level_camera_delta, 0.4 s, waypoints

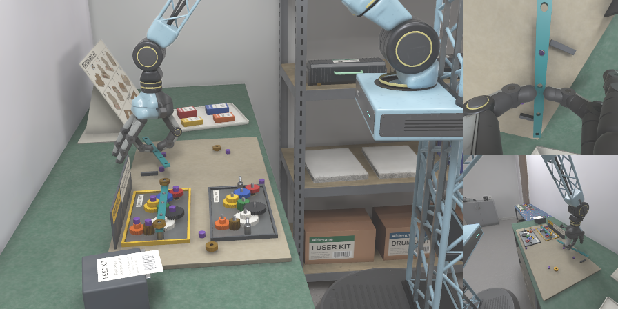R -240 582 1504, -3 100 -1, -93 -3 -38, 10, tips 0 -19 158, 30 107 171, 0 14 160, -30 105 171. Base. Camera 639, -1 37 93, 100 3 0

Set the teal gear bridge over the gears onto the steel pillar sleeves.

R567477452499435500490t500504498i500496502m500494497r500495503 B500500500
